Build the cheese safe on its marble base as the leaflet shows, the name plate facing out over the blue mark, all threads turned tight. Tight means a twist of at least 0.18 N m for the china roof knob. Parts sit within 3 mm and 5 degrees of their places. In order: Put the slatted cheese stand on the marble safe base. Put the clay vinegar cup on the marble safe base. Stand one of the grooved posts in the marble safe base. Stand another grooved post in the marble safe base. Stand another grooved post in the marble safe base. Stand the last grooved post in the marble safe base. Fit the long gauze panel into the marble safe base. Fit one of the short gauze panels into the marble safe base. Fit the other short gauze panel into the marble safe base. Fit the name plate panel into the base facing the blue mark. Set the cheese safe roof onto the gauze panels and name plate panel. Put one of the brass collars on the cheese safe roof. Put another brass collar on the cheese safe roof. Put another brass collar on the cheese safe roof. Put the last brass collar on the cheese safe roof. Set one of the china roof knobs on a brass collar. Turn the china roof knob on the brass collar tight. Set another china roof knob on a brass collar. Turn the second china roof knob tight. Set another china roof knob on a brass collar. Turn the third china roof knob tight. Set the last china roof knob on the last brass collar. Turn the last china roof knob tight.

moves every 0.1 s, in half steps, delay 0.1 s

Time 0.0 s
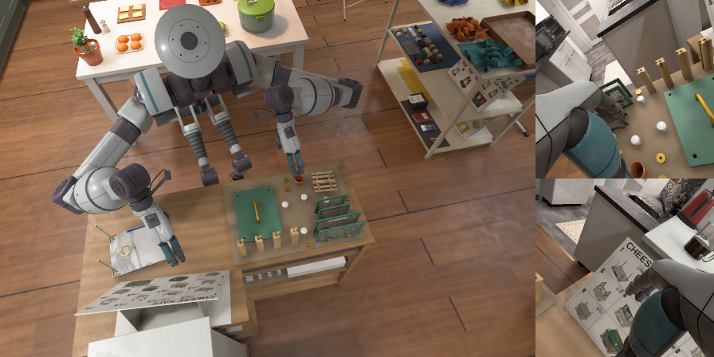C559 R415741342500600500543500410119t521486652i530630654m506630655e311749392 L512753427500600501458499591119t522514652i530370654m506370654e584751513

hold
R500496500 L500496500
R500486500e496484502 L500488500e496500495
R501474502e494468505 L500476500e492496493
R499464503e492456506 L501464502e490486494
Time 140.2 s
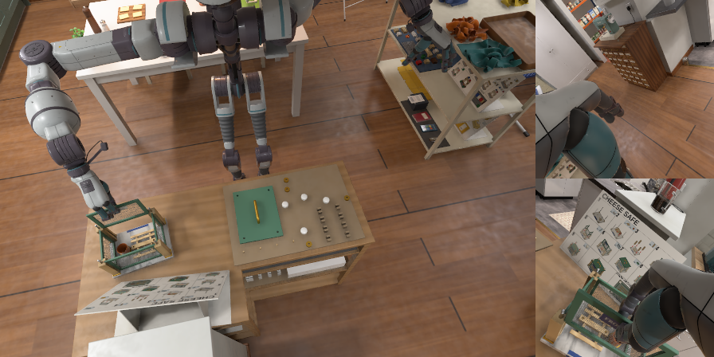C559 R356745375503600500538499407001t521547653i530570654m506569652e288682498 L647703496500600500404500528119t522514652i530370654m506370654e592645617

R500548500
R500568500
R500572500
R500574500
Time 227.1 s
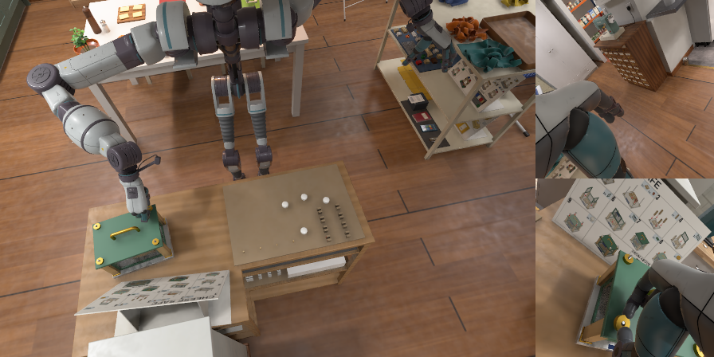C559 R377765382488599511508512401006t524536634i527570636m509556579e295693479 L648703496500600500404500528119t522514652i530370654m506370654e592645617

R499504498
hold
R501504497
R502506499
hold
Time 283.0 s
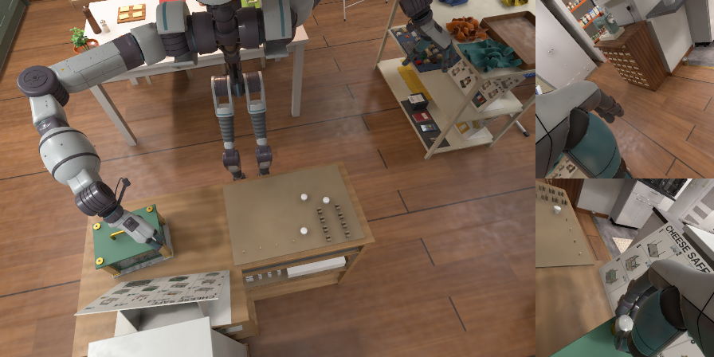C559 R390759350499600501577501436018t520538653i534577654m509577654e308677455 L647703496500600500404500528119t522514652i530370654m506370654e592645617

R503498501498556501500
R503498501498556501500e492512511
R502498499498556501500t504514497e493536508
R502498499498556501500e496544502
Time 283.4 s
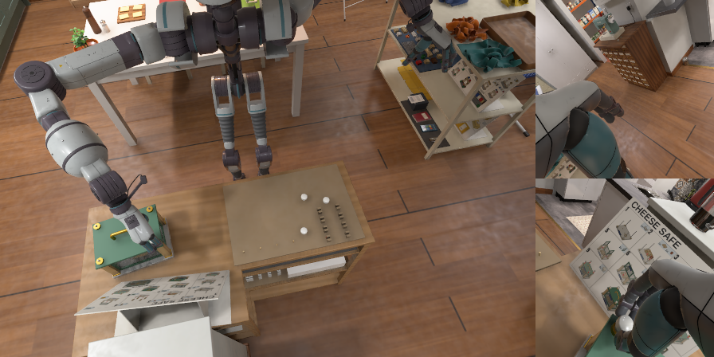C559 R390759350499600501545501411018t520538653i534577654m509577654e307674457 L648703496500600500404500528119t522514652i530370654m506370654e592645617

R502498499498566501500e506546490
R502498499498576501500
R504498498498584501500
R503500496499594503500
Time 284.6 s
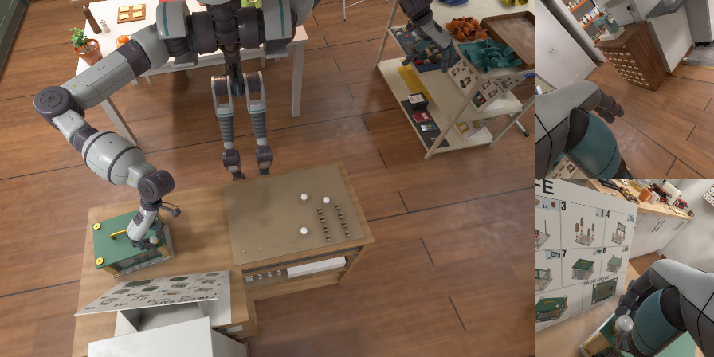C559 R391759350501600501424501436018t520538653i534577654m509577654e322685439 L647703496500600500404500528119t522514652i530370654m506370654e592645616

R501498497501496502500t500501500i500499500m500499500
R501498497500488500500t499500500i500501500m500501500
R500498500500476500500t500499500
R500498500500446500500i500501500m500501500
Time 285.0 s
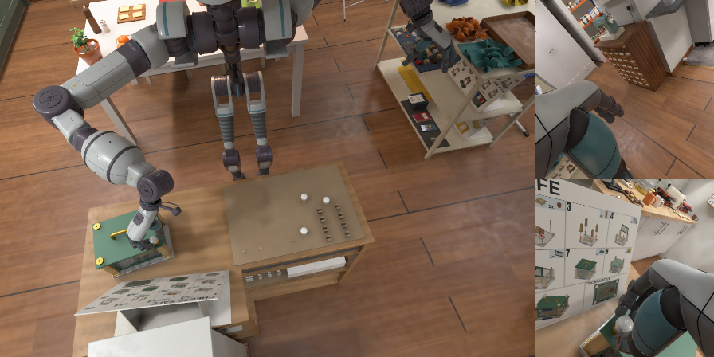C559 R391759350500600501428501431021t519536653i534578654m509578655e322685439 L648703496500600500404500528119t522514652i530370654m506370654e592645617

R500500500500416500500t500499500i500501500m500501500e443492561
R499500503499402498500t500496500i500505500m500505500
R497500504498402496500t501494499i500506500m500507499e445492569
R496500502498412496500t501496500m500505500
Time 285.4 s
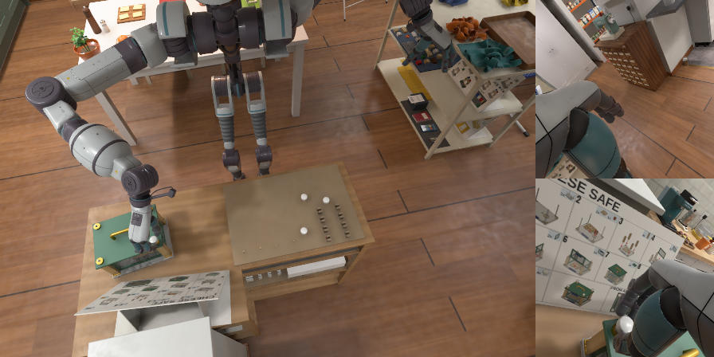C559 R391759350498600502479501402027t520534653i534581654m509582655e312684449 L648703496500600500404500528119t522514652i530370654m506370654e592645617

R497500499500424496500m500502500e472486538
R500500500501430497500t501500500
R499500498501434497500
R497498499500438496500e494496510
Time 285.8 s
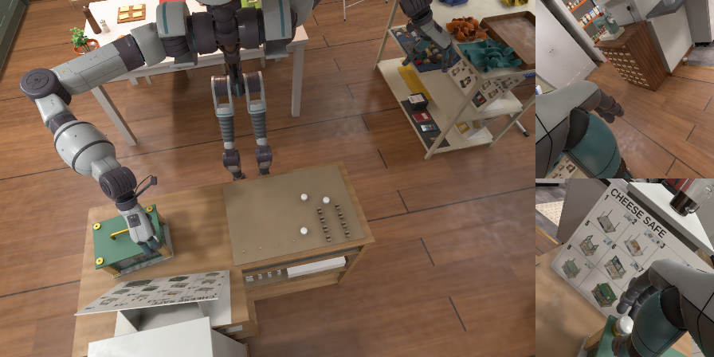C559 R391759350497600501535502406033t521531653i534584654m509585654e306681457 L648703496500600500404500528119t522514652i530370654m506370654e592645617

R497500499500440496500
R497500499501440497500
R500502500502440499500
R502500499501440497500e511536486
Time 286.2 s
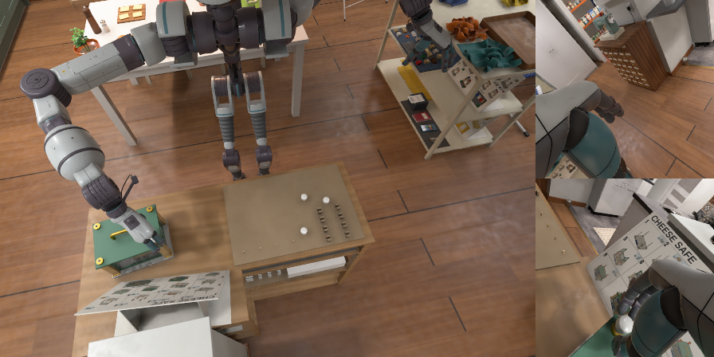C559 R390759350498600500572501431033t521531653i534584654m509585654e306682458 L647703496500600500404500528119t522514652i530370654m506370654e592645617

R500500500501446497500e515550481
R498502501502466499500
hold
hold
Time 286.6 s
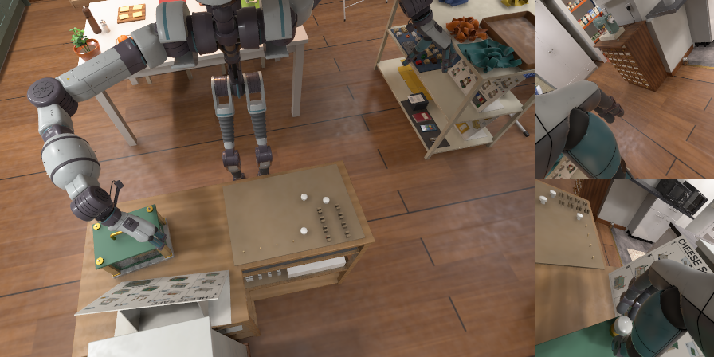C559 R390759350499600499590500456033t521531653i534584654m509585654e309689455 L647703495500600500404500528119t522514652i530370654m506370654e592645617

hold
hold
hold
R500502500
R498502501
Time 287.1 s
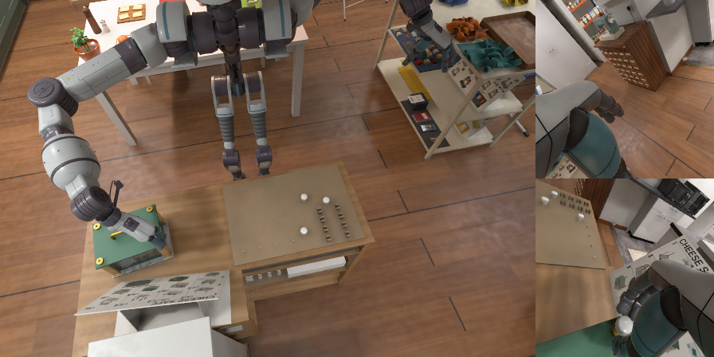C559 R391759350499600499590500456033t521531653i534584654m509585654e309689454 L648703496500600500404500528119t522514652i530370654m506370654e592645617

hold
R500500500
hold
Ri500501500
Rt500503500i500497500m500496500
Rt500504500i500496500m500495500
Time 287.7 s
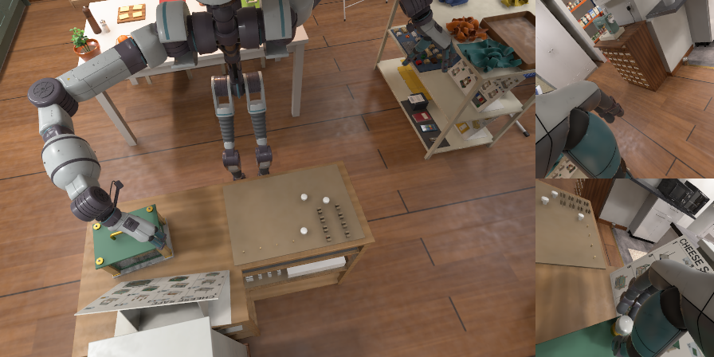C559 R391759350499600500590500456033t521531653i534585654m509585654e309689455 L648703496500600500404500528119t522514652i530370654m506370654e592645617

R500500500502502499500t500504500m500495500
Rt500504500i500496500m500495500
R500500500500504500500t500503500i500496500m500495500
R500500500500508500500t500503500i500496500m500495500
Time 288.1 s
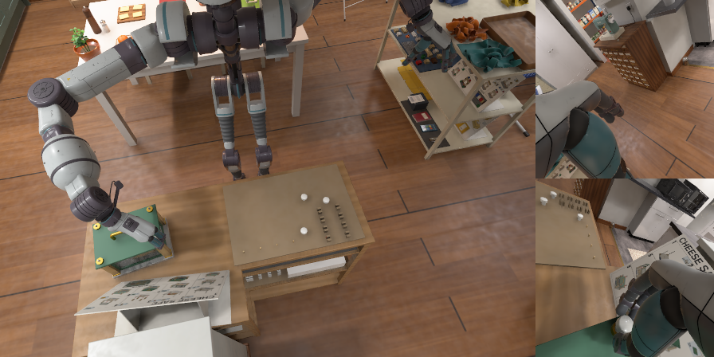C559 R391759350500600500589500455024t521535653i534580654m509579654e309689454 L648703496500600500404500528119t522514652i530370654m506370654e592645617

R500500500500520500500t500499500i500496500m500501500
R500500500500534500500i500496500
R501500502498548501500t501506499i499499500m500496499
R501500502498556501500t502516496i498494498m499490497
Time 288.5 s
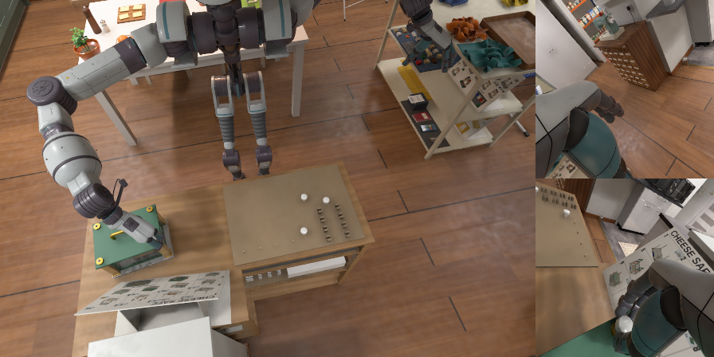C559 R391759350500600501582501443022t521535653i534576655m509579655e307688456 L648703496500600500404500528119t522514652i530370654m506370654e592645617

R500500500498562501500t503525492i498490496m499486495
R500500500500564500500t503526492i498488496m499485494e493514512
R499500498500566500500t503524492i498489496e497538508
R499500498498570501500t504518495i498493498m499488495e506554499
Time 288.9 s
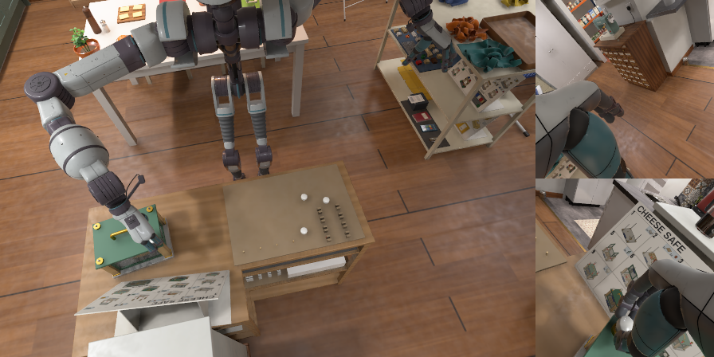C559 R391759350499600501550501413017t520538653i534575654m509578655e305688460 L648703496500600500404500528119t522514652i530370654m506370654e592645617

R497500499498580501500t505521493i498492497m499486494e514554489
R497500499498576501500t505524493i498491497m499485494
R497498499499546503500t506525492i498489496m499484493
R497498499499516503500
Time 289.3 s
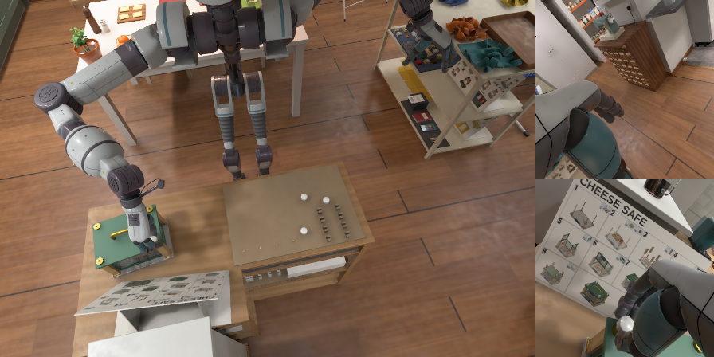C559 R391759350501600501499501400017t519538653i534574654m510578655e308698458 L648703496500600500404500528119t522514652i530370654m506370654e592645617

Ri498490496
Rt507526492m498484493
R496500500500514500500
R497500499502552499500
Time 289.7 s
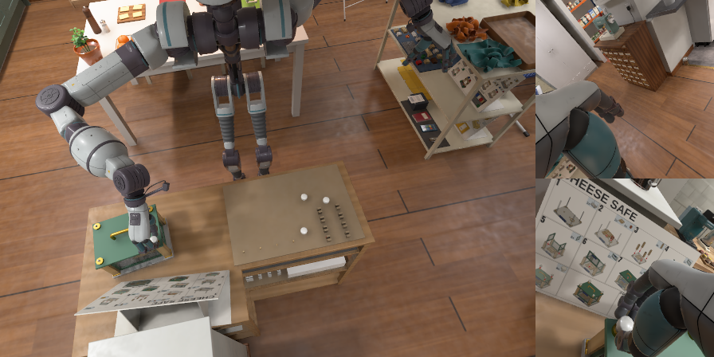C559 R391759350500600500492500400017t518538653i534574654m510578655e308698457 L648703496500600500404500528119t522514652i530370654m506370654e592645617

R497500499503578501500t508525492
R497500499501556502500
R497498499499522503500
Rt512525492m499483493
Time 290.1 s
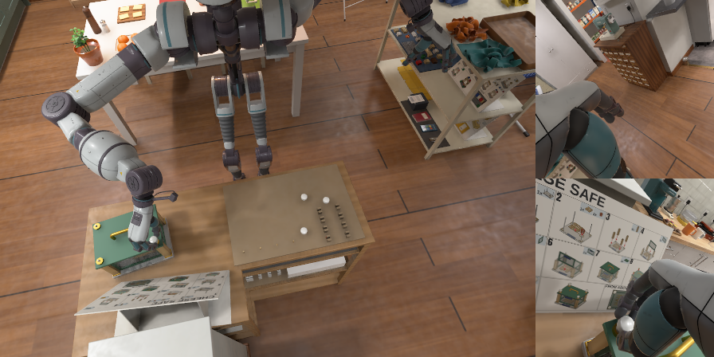C559 R391759350501600501455501411016t516539653i534573653m509578655e314701450 L648704495500600500404500528119t522514652i530370654m506370654e592645617

hold
R496500500502512499500e506494490
R496500500502550499500t513526491
R497500499501578502500
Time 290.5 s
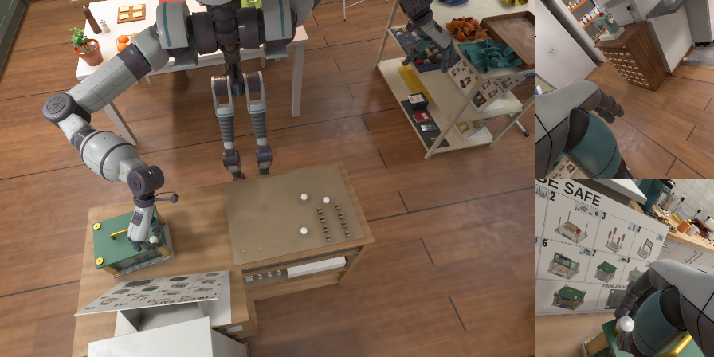C559 R391759350500600501451501413016t517539653i534573653m510578655e315701449 L648703496500600500404500528119t522514652i530370654m506370654e592645617

R498500501501558502500
R498500501501524502500
Rt515526491i497492497m498483492
hold
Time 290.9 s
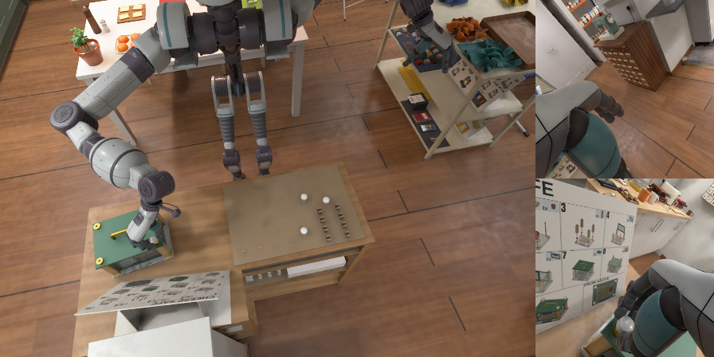C559 R391759350501600500423501437016t515538652i534572653m510578655e322704442 L648704495500600500404500528119t522514652i530370654m506370654e592645616

R496500502501512502500
R498500501503550501500t516526491e539504466
R498500501502580499500e557492448
R498498501501560502500
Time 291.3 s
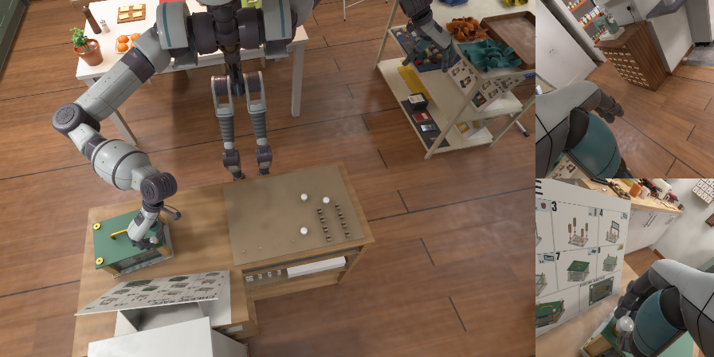C559 R391759350501600501414501448015t516539652i534573653m509577655e326705438 L648703496500600500404500528119t522514652i530370654m506370654e592645617

Rt518526491
hold
hold
R497500504t513519495i498494498m499488495e499488498
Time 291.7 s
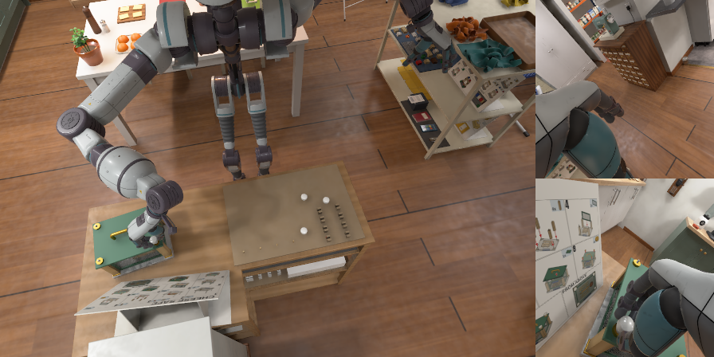C559 R391759350500600501404500471015t515539652i534573653m508577655e331704434 L648703495500600500404500528119t522514652i530370654m506370654e592645616

Rt504506499i499498500m500496499e498480496
Rt500499500i500501500m500501500
R496496502e498478496
R498476501t501500500i500501500m500501500e497454495
